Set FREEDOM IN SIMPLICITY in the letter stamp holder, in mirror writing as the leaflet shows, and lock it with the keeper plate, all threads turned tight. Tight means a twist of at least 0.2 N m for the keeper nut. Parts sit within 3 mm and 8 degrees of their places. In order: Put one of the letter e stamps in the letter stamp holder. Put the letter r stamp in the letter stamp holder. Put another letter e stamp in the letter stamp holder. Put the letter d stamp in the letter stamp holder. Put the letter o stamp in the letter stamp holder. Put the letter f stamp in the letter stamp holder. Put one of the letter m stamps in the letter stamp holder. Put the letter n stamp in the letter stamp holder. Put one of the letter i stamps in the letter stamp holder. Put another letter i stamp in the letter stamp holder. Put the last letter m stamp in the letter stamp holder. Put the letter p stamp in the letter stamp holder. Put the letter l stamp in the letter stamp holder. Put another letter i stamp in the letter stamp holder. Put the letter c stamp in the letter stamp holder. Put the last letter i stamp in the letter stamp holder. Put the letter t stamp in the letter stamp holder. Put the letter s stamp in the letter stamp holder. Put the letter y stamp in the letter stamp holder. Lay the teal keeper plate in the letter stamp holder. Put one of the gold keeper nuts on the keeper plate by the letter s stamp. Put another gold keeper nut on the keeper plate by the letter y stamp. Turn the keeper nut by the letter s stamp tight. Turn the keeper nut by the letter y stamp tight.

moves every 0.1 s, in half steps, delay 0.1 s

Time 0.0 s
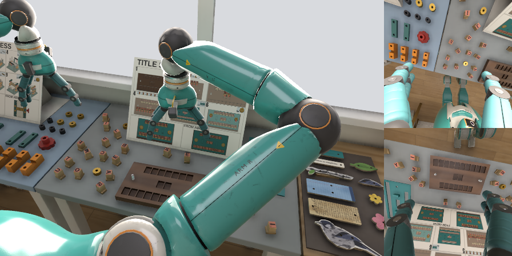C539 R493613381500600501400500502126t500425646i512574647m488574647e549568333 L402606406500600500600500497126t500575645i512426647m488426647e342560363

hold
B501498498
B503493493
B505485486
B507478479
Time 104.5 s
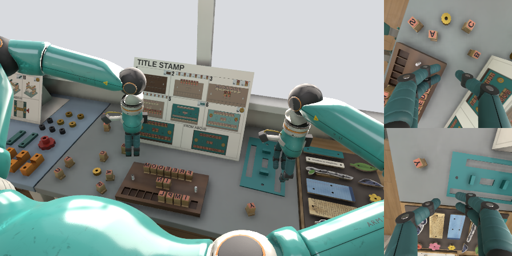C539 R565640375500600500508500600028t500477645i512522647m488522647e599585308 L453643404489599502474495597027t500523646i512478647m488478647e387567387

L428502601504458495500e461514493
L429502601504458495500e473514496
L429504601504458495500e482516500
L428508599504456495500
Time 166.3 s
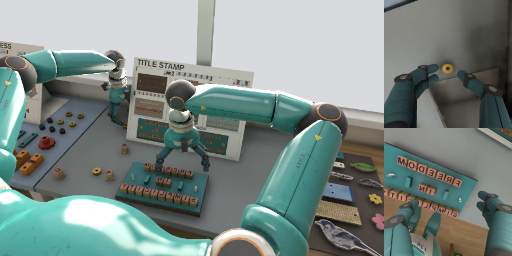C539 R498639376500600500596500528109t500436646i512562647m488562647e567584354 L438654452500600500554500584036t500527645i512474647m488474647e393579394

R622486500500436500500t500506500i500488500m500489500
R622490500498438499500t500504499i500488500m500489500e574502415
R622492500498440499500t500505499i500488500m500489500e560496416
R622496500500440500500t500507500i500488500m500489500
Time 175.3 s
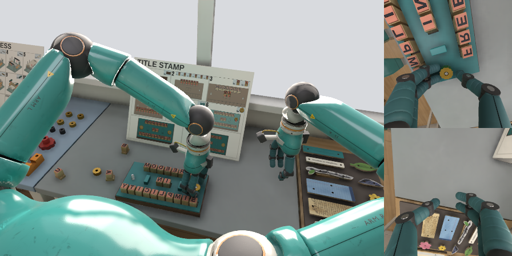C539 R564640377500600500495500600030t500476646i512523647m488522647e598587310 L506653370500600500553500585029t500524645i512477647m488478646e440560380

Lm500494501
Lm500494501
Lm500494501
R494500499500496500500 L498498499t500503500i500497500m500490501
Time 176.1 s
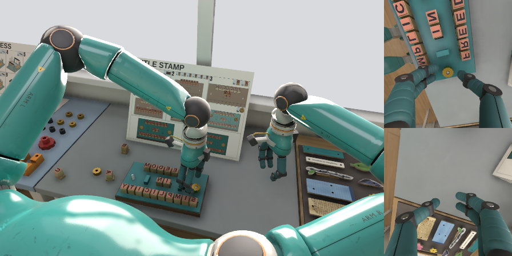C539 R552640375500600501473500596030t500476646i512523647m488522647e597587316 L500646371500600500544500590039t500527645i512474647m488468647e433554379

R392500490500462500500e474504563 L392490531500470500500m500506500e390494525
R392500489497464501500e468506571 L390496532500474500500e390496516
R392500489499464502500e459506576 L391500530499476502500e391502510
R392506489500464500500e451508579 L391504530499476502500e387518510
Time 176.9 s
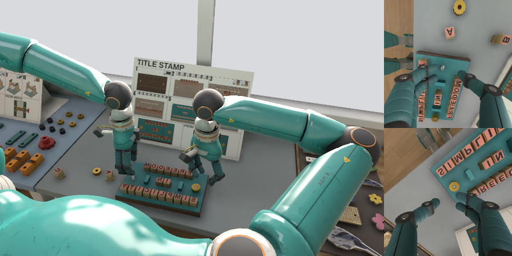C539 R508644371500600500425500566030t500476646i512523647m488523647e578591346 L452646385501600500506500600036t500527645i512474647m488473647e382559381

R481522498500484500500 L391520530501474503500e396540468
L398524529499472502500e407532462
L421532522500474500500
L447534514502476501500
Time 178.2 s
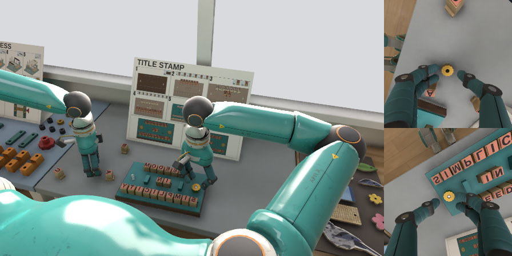C539 R505647370500600500421500561030t500476646i512523647m488523647e577593348 L427660392500600500479500598032t500525645i512476646m488476647e361571375

L500512500t500500501i500501500m500501500
L500506500
hold
Lt500496500i500503500m500503500
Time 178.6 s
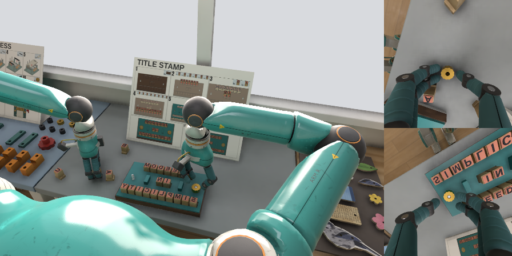C539 R505647370500600500421500561030t500476646i512523647m488523647e577593348 L427662392500600500479500598029t500524646i512477646m488478646e361571376

Lt500495500i500504501m500504501
Lm500504500
Lt500494500i500504500m500505500
Lt500495500i500505500m500505500
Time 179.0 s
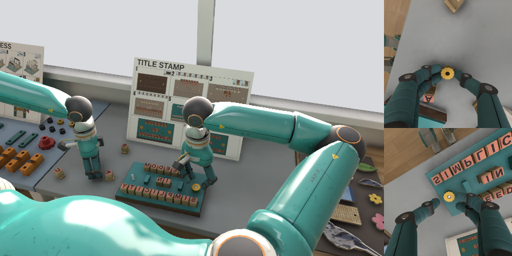C539 R505647370500600500421500561030t500476646i512523647m488523647e577593348 L427661391500600500479500598021t500519646i512480647m488481647e361571376

Lt500498499i500502499m500501499
Lt500496498i500505499m500502499
Lt500495498m500503499
Li500505499
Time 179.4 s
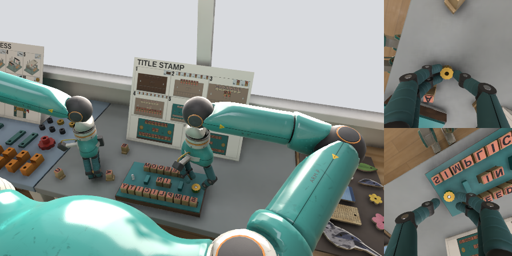C539 R505647370500600500421500561030t500476646i512523647m488523647e577593348 L427662391500600500479500598018t500517645i512481646m488483646e361571376

hold
hold
L502472501501498498500i500505499m500503499
L508442497502492496500e490478480
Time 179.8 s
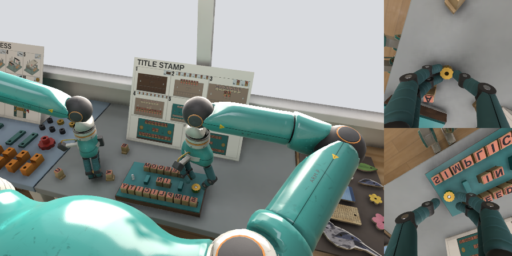C539 R505647370500600500421500561030t500476646i512523647m488523647e577593348 L427661391500600500479500598017t500517645i512482647m488483646e361571376

L531430486505476494500t500497499i500504499m500502499
L557432474509462491500
L576448466511454487500e536476513
L589466463511450485500
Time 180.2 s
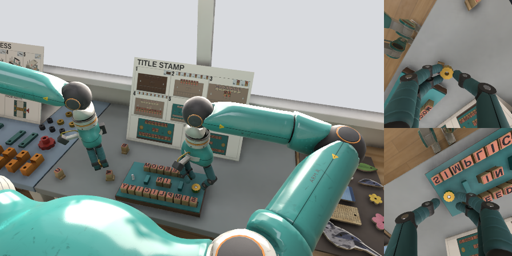C539 R505647370500600500421500561030t500476646i512523647m488523647e577593348 L436646388505600506459497591017t500517645i512482647m488484646e362565373

L590486461510450483500
L584500463509452482500
L561516474505462485500t500496499
L534528485503472488500i500505499
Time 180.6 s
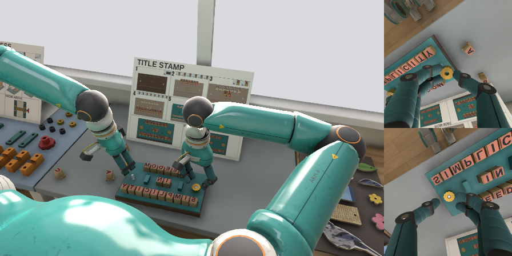C539 R505647370500600500421500561030t500476646i512523647m488523647e577593348 L455645379513598517427498568017t500517645i512482647m488484646e379559380

L512522493502484492500t500495498m500503499
L504508497t500497499i500504499m500501500
hold
hold
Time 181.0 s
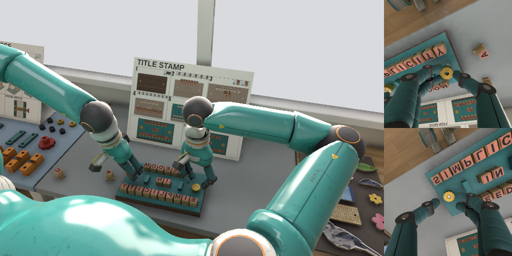C539 R505647370500600500421500561030t500476646i512523647m488523647e577593348 L457648378515597519422500563017t500517645i512482647m488483646e382560382

L498506504498502499500e496500498
L496514505e496502500
L496512503
L500508500
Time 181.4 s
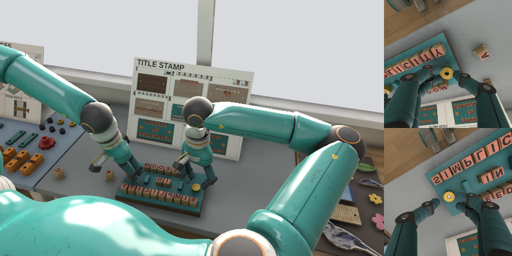C539 R505647370500600500421500561030t500476646i512523647m488523647e577593348 L457650379516597518423501564017t500517645i512482647m488483646e382560382

L503506504
L504504506497500501500
L504502506489500508500
L505502504481500517500
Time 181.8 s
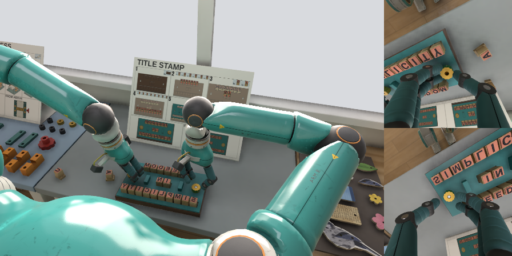C539 R505647370500600500421500561030t500476646i512523647m488523647e577593348 L457651380514598516423501564017t500517645i512482647m488483646e382561383

L505506504477500520500
L505506504478500518500
L501504503486500511500
L500502500
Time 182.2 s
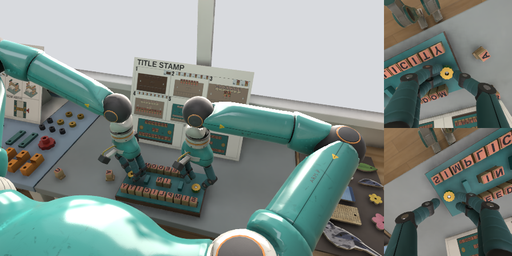C539 R505647370500600500421500561030t500476646i512523647m488523647e577593348 L458652380501600500423501564017t500517645i512482647m488483646e389562385

hold
hold
R502512501500474500500 L498502499500470500500t500496499i500505498m500503499
R503524499500452500500 L498506499502442501500e509488495
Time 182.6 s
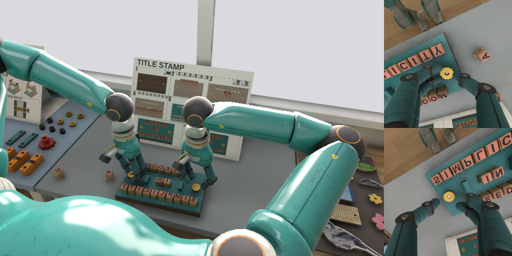C539 R505648370500600500416500555030t500476646i512523647m488523647e577594348 L458652380500600500417501556017t500517645i512482647m488483646e390562386

R503528499499464502500 L499506497502458501500t500495498i500506498
R500522500t500505500i500496500m500495500 L499502497500486500500t500494498m500504499
R500514500i500495500m500494500 Lt500493498i500507498
R500508500t500505500i500495500 Lt500491497i500508497m500506498
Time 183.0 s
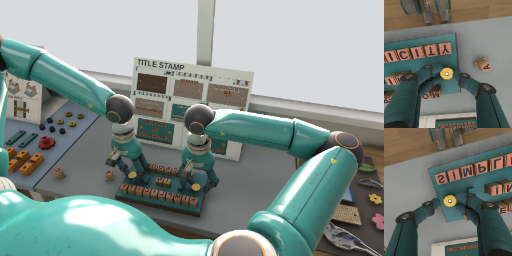C539 R506652370500600500409500541026t500478646i512521647m488521647e578597348 L458653380500600500408500540017t500517645i512482647m488484646e391561385

R500506500501504498500t500501500i500499500m500499500 L501502498500504500500t500490496i500510497m500507498
R500504500501514498500t500506498i500496499m500494498 L501502498500514500500t500490496m500508498
R499500497500550500500t500513494i500490496m500489495 L500502500499550502500m500507498
R499500497500588500500t500518491i500486494m500485493e500494500 L500502500499588502500i500509497m500506498
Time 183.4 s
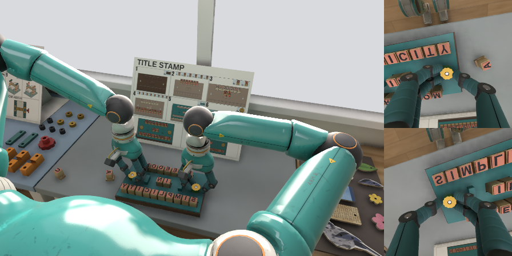C539 R506653370500600500413500549018t500483645i512518646m488517647e577598348 L458653380500600500412500548016t500517645i512482646m488485646e391561385

R500500500500606500500t500513494i500489495m500487495 L503502499500606500500t500491497m500505498e497514507
R500498500500610500500t500515494i500486495m500485495 L503502499500610500500t500492497
R500498500503610499500t500518492i500484494m500483494 L503502499500612500500i500508497
R500498500503608499500t500519491 L503502499499610502500m500504499e499514506
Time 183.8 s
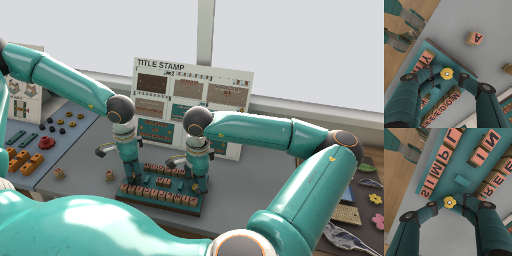C539 R505654370500600500474500597014t500485644i512516645m488515646e577596348 L458653380500600500473500596016t500517645i512483646m488485646e390564387

R500498500500608500500t500518492i500485495m500485494 L503502499501608503500
R502498501500610500500t500517493i500486495m500486495e501490498 L502502496502610501500t500491497
R502500501501610498500 L502502496500610500500
R502500501501610498500t500515493i500488495m500488495 L502502496500610500500e496512505
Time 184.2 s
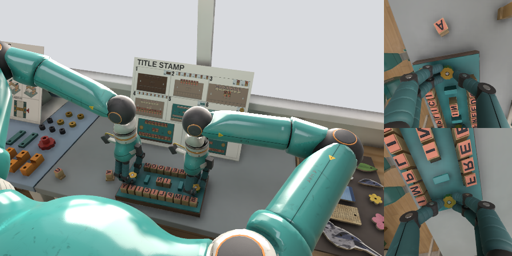C539 R505654370500600500553500585014t500484644i512516646m488515646e577595348 L459653380500600500553500585015t500517645i512483646m488485646e390568388

R502500501502610501500t500514494i500490496m500489496 L502502496500608500500
R504500502502610501500t500513494m500490496e502490496 L502502496500608500500
R504500502501610498500t500513495i500491497 L499502497500610500500
R504500502501610498500t500513495m500491497 L499502497500610500500e495508502
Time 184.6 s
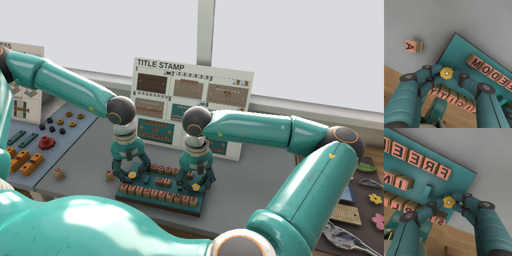C539 R504654371500600500600500507014t500484644i512515646m488514646e577594348 L459653379500600500600500508015t500516645i512482646m488486646e388572390

R504500500501610498500i500492497 L499502497499610502500
R504500500500610500500t500512495m500492497 L499502497499610502500
R504500500500610500500i500493497e501490498 L499502497500610500500e494512504
R504500500501610498500 L499502497500608500500
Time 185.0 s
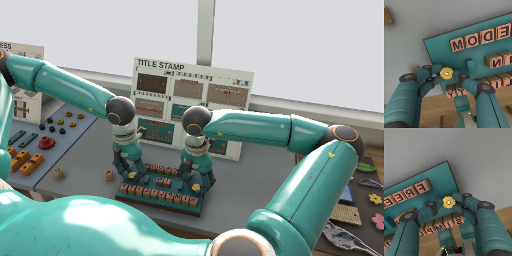C539 R505654371500600500573500432014t500483644i512515646m488514646e577592348 L458654379500600500573500432015t500516645i512481646m488485646e387574390

R504500500501610498500 L499502497500610500500e495508502
R504500500500610500500t500512496i500494498 L498502499500610500500t500494498m500503499
R505500498500610500500m500493497 L498502499499610502500
R505500498501610498500t500512495e501488498 L498502499499608502500e496510503
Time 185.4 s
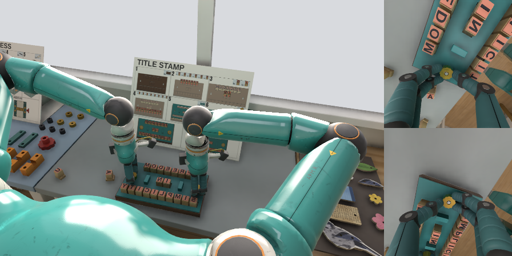C539 R505654371500600500498500400014t500483645i512515646m488515646e577591348 L458654379500600501499501400015t500516645i512481646m488485646e386576391

R504500497501610498500 L498502499497610501500
R504500497500608500500 L498502499497610501500
R504500497500610500500t500510496 L500502500500610500500e497508501
R503500495500610500500e501488498 L500502500500608500500
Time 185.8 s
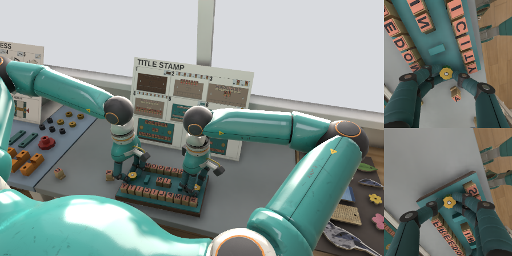C539 R505654371500600500433500426014t500484644i512516646m488516646e577590347 L457654380500600500433500425015t500516645i512481646m488485646e385578391

R503500495500610500500 L499502502499610502500
R502500496500602500500t500511496i500492497m500490497 L499502502499602502500
R502500496500562500500 L500500500500564500500
R501500498500522500500
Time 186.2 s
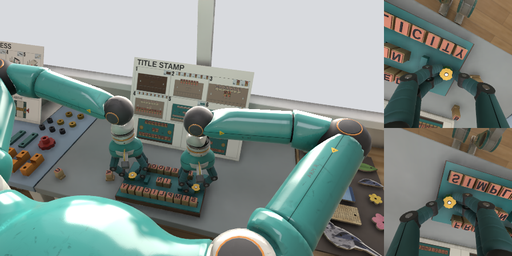C539 R506654371500600500400500494014t500484644i512516646m488516646e577588347 L457654380500600500400500492015t500516645i512482646m488484646e385580392

R501500498
hold
Rt500507497i500494498m500493498 Lt500496498i500506498
Rt500502499i500498499m500498499 L502500496t500499500i500502500m500501500
R501498498t500499500i500501500m500501500 Lt500501500i500499500m500499500
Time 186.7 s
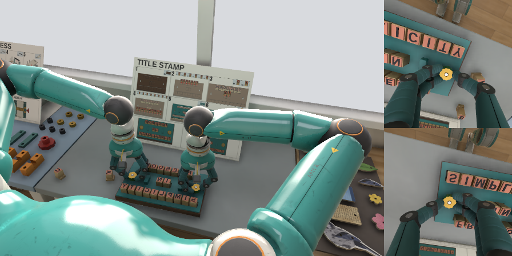C539 R506654371500600500400500498015t500484644i512516646m488516647e577588347 L458654380500600500400500496016t500516645i512482646m488484646e385581392

R501494498498494499500t500498500i500502500m500502500 L502496496500496500500t500502500i500498500m500498500e505490498
R501490498500482500500t500497500i500503500m500503500 L502492496500484500500t500503500i500496500m500497500
R500490500500446500500t500496500i500504500m500503500 L501490498500446500500t500504500i500495500m500496500
R500492500500410500500t500495500i500504500m500504499 L501490498500410500500t500506500i500497500m500495500e502486496
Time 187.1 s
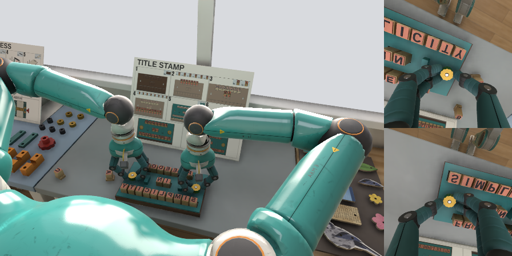C539 R506652370500600500401500486021t500482644i512519646m488520647e577588347 L458653379500600500401500485021t500519646i512480646m488481647e385579392

R499496502500396500500m500504499 L502494501500394500500e502484496
R499498502500392500500t500497501i500502500m500503500e499502502 L502498501500392500500t500503500m500498500
R499500502498390499500m500501500 L501500498501392498500
R497500501498392499500 L501500498501392498500e502488496
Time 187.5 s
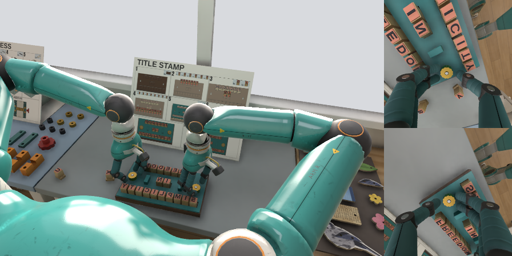C539 R506651371500600500440500420029t500477645i512522646m488523646e577588347 L458652379500600500441500419030t500524646i512477646m488477647e386577391

R497500501499392502500 L502500501500390500500
R499500502499390502500 L502500501500390500500
R500502500500390500500e499504502 L502500501501390498500e504486495
R498500499500392500500 L502500501501392498500
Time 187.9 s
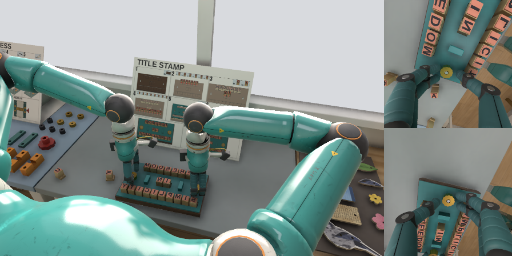C539 R505652371500600500519500402030t500476645i512523646m488523646e577591347 L458652379500600500520500402030t500524646i512477646m488477647e387575390

R498498499500392500500 L500500500500392500500
R498500499500390500500 L500500500500390500500e506488496
R498500499500390500500 L502500501500390500500
R501500498498392499500e500504500 L502500501500392500500e504484495
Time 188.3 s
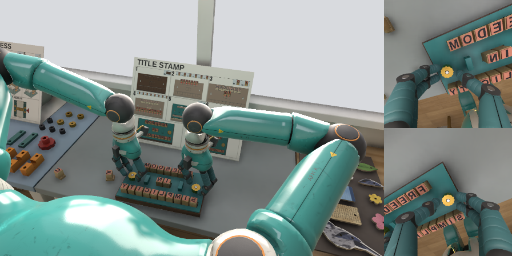C539 R505651371500600501585500447030t500476645i512523646m488523646e577592348 L459652379500600500586500448030t500524646i512477646m488477647e387572390

R501500498498392499500 L499500502500392500500
R501500498499392502500 L500498500501392498500
R499502497499390502500e503506499 L500500500501392498500e505484494
R501500498500390500500 L501500503500392500500
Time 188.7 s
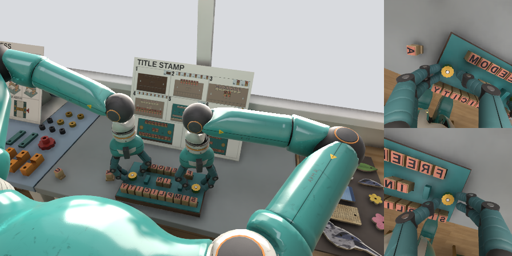C539 R505651370500600500596500527030t500476645i512523646m488523646e577594348 L458652379500600500596500528030t500524646i512477646m488477647e388569389

R501500498500392500500 L499500502500392500500
R500500500498392499500 L497500501500390500500e505484494
R502500501498390499500 L500500500500390500500
R503500499500392500500e501502498 L500500500500392500500
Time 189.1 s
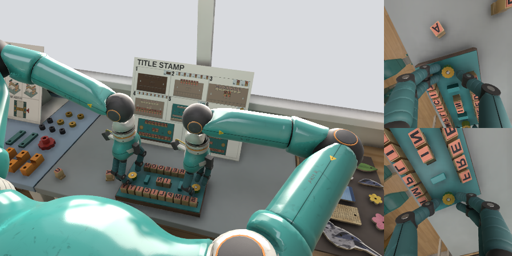C539 R505651370500600500546500589030t500476645i512523646m488523646e577595348 L458652380500600500544500590029t500524646i512477646m488477647e389566387

R501500498499392502500 L497500501500392500500
R500500500497390501500m500501500 L497500501501392498500t500499500m500501500e504482491
R502502501498390499500t500504499i500497500m500498500 L500500500501390498500t500496499i500502500m500503499
R502502501500392500500t500501500i500499500 L501502498500392500500t500499500i500499500m500501500
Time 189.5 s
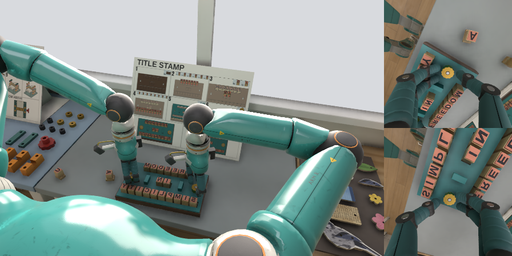C539 R505651370500600500456500590029t500477645i512522646m488523646e577597348 L458652380500600500455500589028t500523646i512478646m488478647e390561386

R502506501500392500500t500505498i500497499m500497499e500504500 L498506499500392500500i500501500e510484494
R499508502500398500500t500499500i500500501m500499500 L498506499500398500500
R500504500500436500500i500501500 L500504500500436500500
R500502500498478499500i500501500 L500502500501478498500
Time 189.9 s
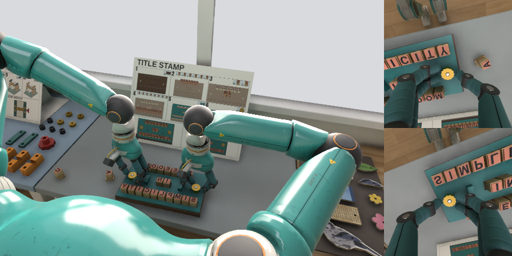C539 R506653370500600501410500544025t500479645i512521647m488521646e577598348 L458653380499600500410499543027t500523646i512478646m488478647e392559385

Rt500499501
hold
Rt500503500i500496500m500497500 Lt500496500i500503500m500504500
R500502500t500505500m500496500 L502502501t500495500i500504500m500505500
